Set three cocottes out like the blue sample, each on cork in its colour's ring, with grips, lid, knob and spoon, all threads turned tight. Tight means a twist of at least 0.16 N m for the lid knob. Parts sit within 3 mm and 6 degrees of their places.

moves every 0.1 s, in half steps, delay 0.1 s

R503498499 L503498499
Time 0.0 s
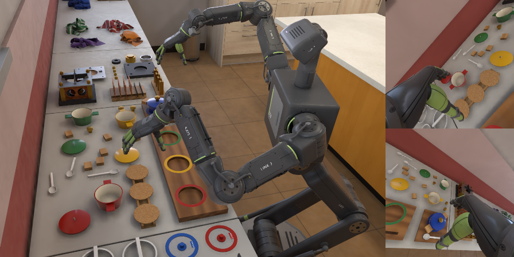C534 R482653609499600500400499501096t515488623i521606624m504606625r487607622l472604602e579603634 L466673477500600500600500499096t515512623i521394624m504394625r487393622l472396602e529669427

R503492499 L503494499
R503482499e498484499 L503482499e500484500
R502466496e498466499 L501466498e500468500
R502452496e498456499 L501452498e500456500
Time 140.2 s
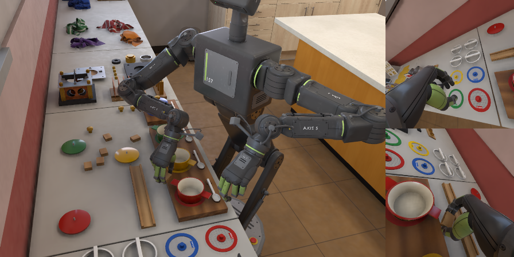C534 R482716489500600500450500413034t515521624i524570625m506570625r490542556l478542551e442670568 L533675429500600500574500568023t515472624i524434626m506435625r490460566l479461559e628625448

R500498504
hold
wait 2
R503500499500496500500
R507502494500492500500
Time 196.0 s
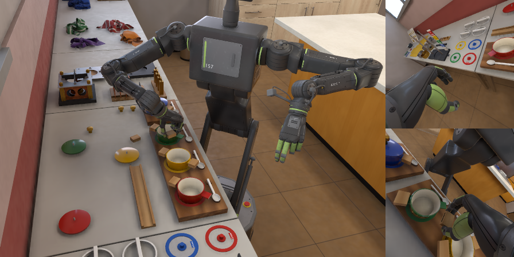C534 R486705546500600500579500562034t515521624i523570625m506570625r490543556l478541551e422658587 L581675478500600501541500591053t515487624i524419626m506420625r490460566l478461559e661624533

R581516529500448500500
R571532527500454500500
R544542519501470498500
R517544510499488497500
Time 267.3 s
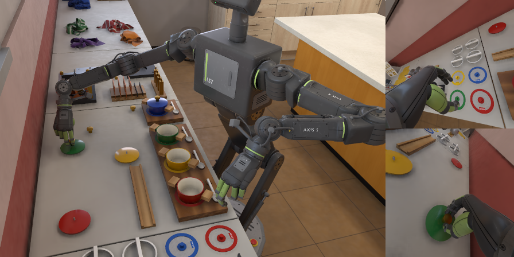C534 R377721549500600500507500400019t515530624i524564625m506563625r490540561l479540555e434658607 L532675427500600500574500567052t515487624i524419626m506420625r490460566l478461560e627624445

R503506503500592500500t503520494r500501497l500500498
R503506503503588503500l500501498
R504508506506578507500
R505508504504582506500r500501498l500501498
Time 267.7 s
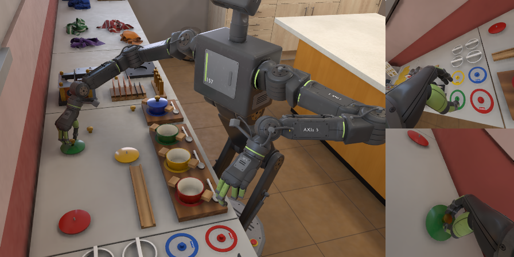C534 R377721550498600502440501420019t515530624i524565625m506564625r490541558l479540553e439653624 L532675427500600500574500567052t515487624i524419626m506420625r490460566l478461560e627624445

R504506502498598499500
R504506500495606496500
R504506502496604498500m500491497r499501499l500501500
R504508502499598502500
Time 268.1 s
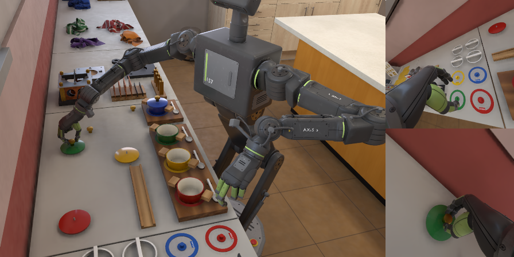C534 R377721549500600500404500472019t514530624i524565625m506564625r490541557l478541551e440658622 L532675427500600500574500567052t515487624i524419626m506420625r490460566l478461560e627624445

R504506502502594501500
R502506501503594499500
R502506501503592499500
R504506502502590501500
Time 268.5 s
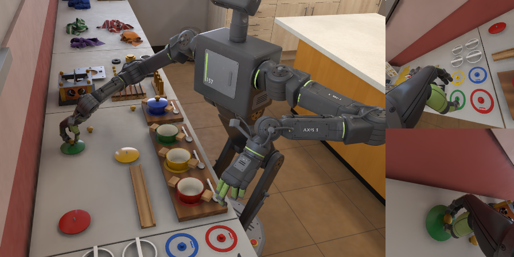C534 R377721549500600500412500548019t514530624i524565625m506564625r490542556l478542551e440670603 L532675427500600500574500567052t515487624i524419626m506420625r490460566l478461560e627624445

R504506502502566501500
hold
R504506502501506498500
hold
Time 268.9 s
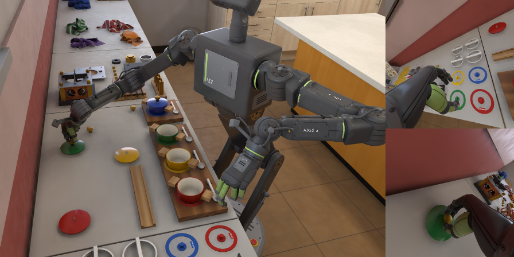C534 R377721549500600500430500571019t514530624i524565625m506564625r490542556l478542551e440672594 L532675427500600500574500567052t515487624i524419626m506420625r490460566l478461560e627624445

R501498503500500500500t504517494i498490497m500492497r500501500
R501500503t502508498i499496499m500496499
R503502503t499500500i500501500m500501500r500499500
R504502502501502498500t500498500i500503500m500503500r500499500
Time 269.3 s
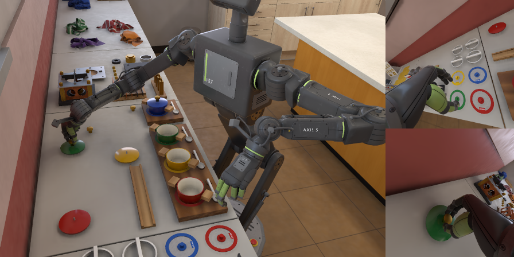C534 R377721549500600500429500571020t515529624i524565625m506564625r490543556l478542551e440672594 L532675427500600500574500567052t515487624i524419626m506420625r490460566l478461560e627624445

R504502502501500498500t500496500i500504500m500504500
R501502503498470499500t500494500i500505500m500506500r500499502l500499501
R500500504498432499500i500505500m500505500r500499506l501498505
R503496503498408499500i500502500l500499503
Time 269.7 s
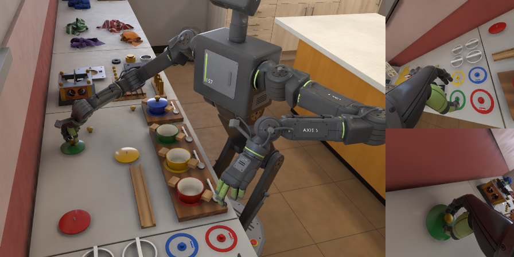C534 R377722549500600500419500559031t514524624i524571625m506570625r490541558l478541552e440672597 L532676426500600500574500567052t515487624i524419626m506420625r490460566l478461560e627624445

R503496503498402499500
R501498503498402499500i500499500m501500500r500500502l501498503e500452583
R500498500498404499500t501500500r500500502
R502498501498408499500r500500502l501499503
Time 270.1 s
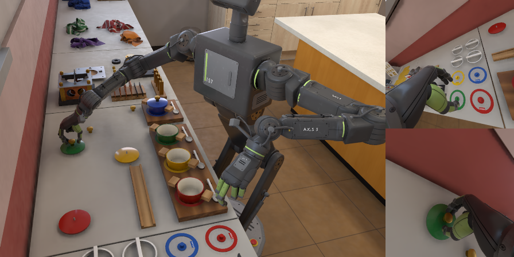C534 R378722549501600501402501482034t514522624i524572625m506572625r490540563l479538557e441662619 L532675427500600500574500567052t515487624i524419626m506420625r490460566l478461560e627624445

R502498501497416501500r500500502
R500496500497422501500r500500502e489456524
R499494502498430499500l500500501
R498494504498436499500
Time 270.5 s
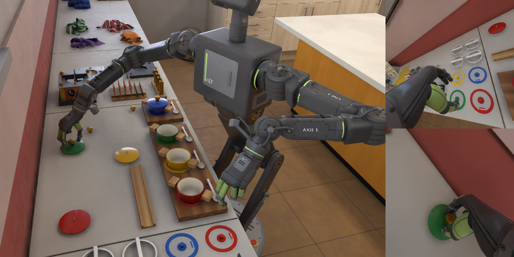C534 R378722549500600502429501430034t515522624i524571625m507572625r490540566l479539559e439653624 L532675427500600500574500567052t515487624i524419626m506420625r490460566l478461560e627624445

R499496502498436499500
R499496502498434499500l500501501
R501496498498434499500
R501496498497428501500
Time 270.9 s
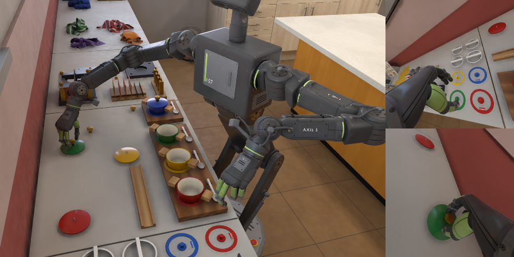C534 R377722550500600501464501407034t515522624i524571625m507572625r490540566l478539560e438654622 L532675427500600500574500567052t515487624i524419626m506420625r490460566l478461560e627624445

R502496501497416501500
R502496501497414501500
R503494497500438500500
R503496499500468500500
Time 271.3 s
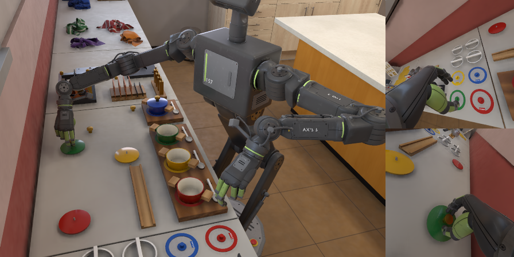C534 R377721549500600500524500403034t515522624i524571625m507572625r490540566l478539560e433657604 L532675427500600500574500567052t515487624i524419626m506420625r490460566l478461560e627624445

R503498503502488501500
R503498503502496501500
hold
hold
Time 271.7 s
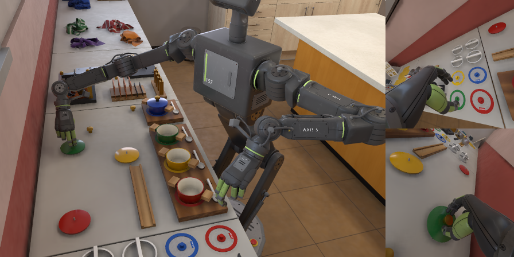C534 R378721550500600500530500405034t515522624i524571625m507572625r490540566l478539560e432657602 L532675427500600500574500567052t515487624i524419626m506420625r490460566l478461560e628624445

R500498500t500508500i500492500m500492500
R497496501t500502500i500499500m500499500
R496494500i500499500m500499500
Rt500504500i500495500m500495500
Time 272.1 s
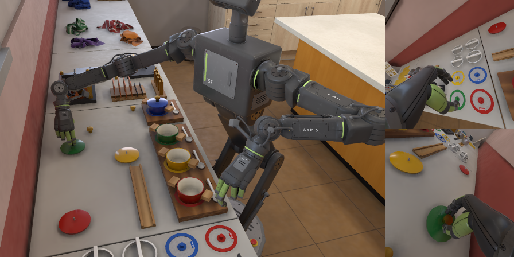C534 R377721549500600500530500405027t515526624i524568625m507568625r490540566l478539560e432657602 L532675427500600500574500567052t515487624i524419626m506420625r490460566l478461560e627624445

R501498503t500504500i500495500m500495500
Rt500504500i500494500m500495500
R501500503500506500500t500504499i499498499m500498499
R501502503500520500500t501511497i499494498m499494497r500500498l501500498
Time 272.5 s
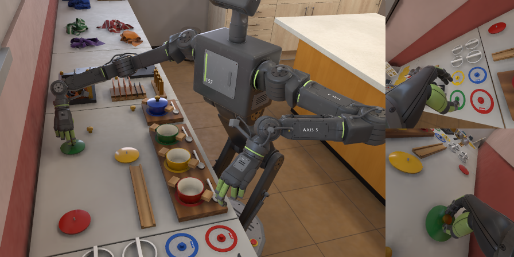C534 R377721549500600500530500404022t515527625i524565626m507565626r490540566l478539560e432657601 L532675427500600500574500567052t515487624i524419626m506420625r490460566l478461560e627624445

R501506503500538500500t502519494i498491497m499491496r500500497
R501506503500562500500t502520494i498490497m499491496r500500497l501500497
R503504503502582501500m500491497r500500497
R503504503502590501500i499489497r500500497l501500497
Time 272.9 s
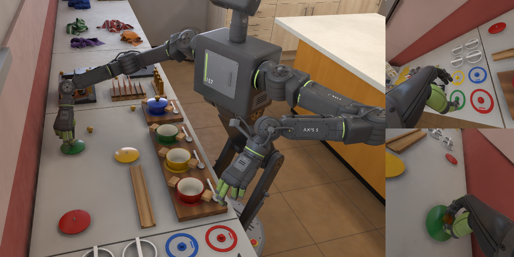C534 R377721549500600501485501401020t514530624i523564625m506564625r490540563l479539557e436657616 L532675427500600500574500567052t515487624i524419626m506420625r490460566l478461560e627624445

R503506503501588503500r500500497
R504508506503582508500r500500497l500500498
R504508506506582507500i498490497r500501497l500500498
R505506502501596498500
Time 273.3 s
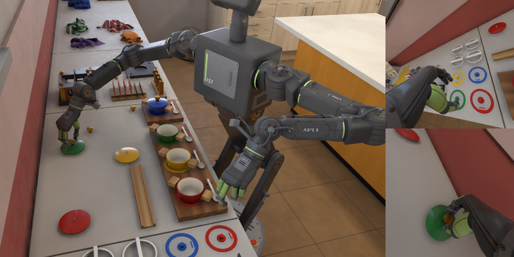C534 R377721550498600503430501428019t514530624i525564625m507564625r490540559l479540554e439654624 L532675427500600500574500567052t515487624i524419626m506420625r490460566l478461560e627624445

R504506500495606496500t504518494r500501498l500501498
R502508501496602500500
R502508501499596502500
R502506501502594501500t505519494r500501499l500501499
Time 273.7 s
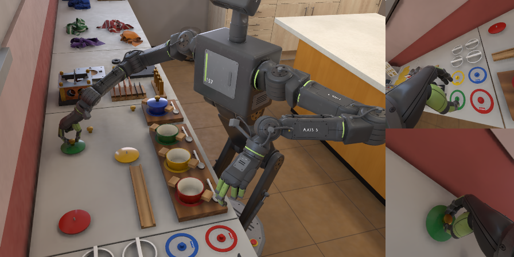C534 R377721550500600500401500486019t514529624i524563625m507564625r490541557l479540552e440660620 L532675427500600500574500567052t515487624i524419626m506420625r490460566l478461560e627624445

R502506501503594499500
R502506501503592499500
R502506501503592499500r499501499
R504506500503572499500
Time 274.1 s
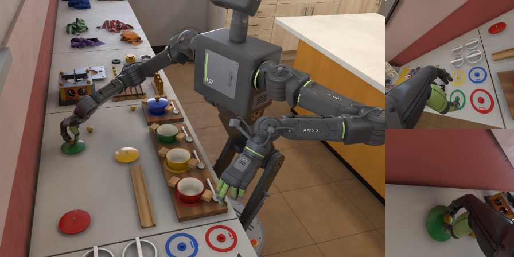C534 R377721550500600499415500553019t514529624i524563625m507564625r490542556l478541551e440670605 L532675427500600500574500567052t515487624i524419626m506420625r490460566l478461560e627624445

R504506500503536499500
hold
hold
R501500503t503514496i498493498m499493498
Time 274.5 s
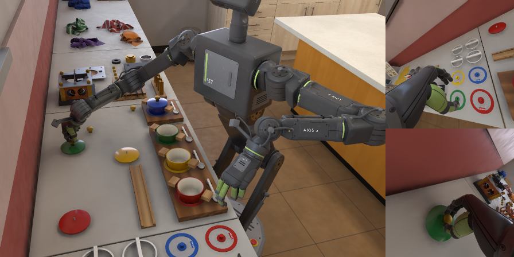C534 R377721550500600500430500572019t515529624i524564625m507564625r490543556l478541551e440672594 L532675427500600500574500567052t515487624i524419626m506420625r490460566l478461560e627624445

R502500501499500497500t501505499i499497499m500498499
Rt500499500i500501500m500501500
R504500502500492500500t500497500i500503500m500503500
R504500502500456500500t500495500i500505500m500505500
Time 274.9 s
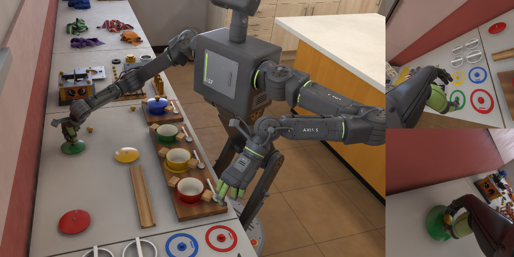C534 R377721550500600500429500570024t514527624i524566625m506566625r490543556l478541551e440672595 L532675427500600500574500567052t515487624i524419626m506420625r490460566l478461560e627624445

R502502501499420497500t500494500i500506500m500507500r500500503l500499502
R501498503498402499500t500496500r500499504l501498505
R501498503498398499500t501499500m500502500r500498507l500499504e503456593
R502498501498398499500r500499504
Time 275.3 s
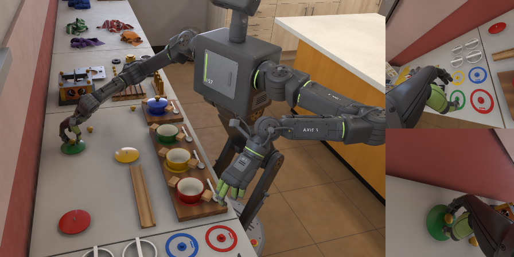C534 R378722550501600501402501519035t514522624i524571625m506572625r490542559l478540555e441669609 L532675427500600500574500567052t515487624i524419626m506420625r490460566l478461560e627624445

R502496501498400499500i499500500r500501503l500500502
R502496501498410499500r500500502
R499496502498422499500r500500502l501500502e492454529
R499496502498428499500l501500502
